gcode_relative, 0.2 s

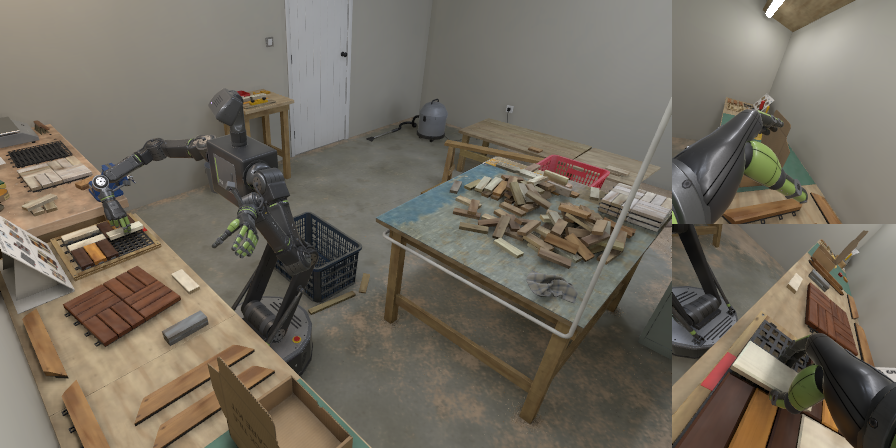R 437 -382 69, 0 1 -100, 0 100 1, 42, tips 15 18 124, 23 75 125, 6 75 125, -10 43 56, -22 42 51. L 392 499 414, 92 20 -35, 8 -94 -34, 96, tips 15 12 123, 21 -106 124, 4 -106 125, -13 -107 122, -28 -104 102. Base. Camera 846 1437 1126, -58 -61 -54, -73 68 1

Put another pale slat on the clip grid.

T1 G91 G1 X-0.2 Y0.4 Z-0.7 A0.0 B0.0 C0.0 S26.8
T2 G91 G1 X-0.1 Y0.3 Z-0.1
